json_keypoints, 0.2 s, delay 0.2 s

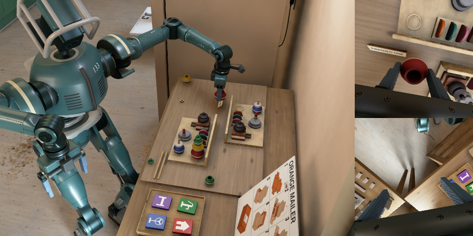R 392 -278 261, 0 0 -100, 0 100 0, 110. L 356 524 113, 0 -1 -100, 49 -87 1, 55. Base. Camera 1112 -556 1088, -52 55 -65, 74 68 -2
{"right": {"points": [391.7, -277.7, 381.5, 391.8, -342.7, 261.4, 391.8, -212.7, 261.5]}, "left": {"points": [356.6, 524.7, 232.6, 374.7, 491.1, 112.9, 338.0, 556.2, 112.4]}, "base": [0.0, 0.0, 0.000]}

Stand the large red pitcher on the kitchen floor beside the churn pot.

{"right": {"points": [391.8, -277.8, 381.4, 391.8, -342.7, 261.3, 391.8, -212.7, 261.4]}, "left": {"points": [419.3, 580.6, 211.2, 436.0, 551.3, 91.3, 403.1, 609.6, 91.1]}}
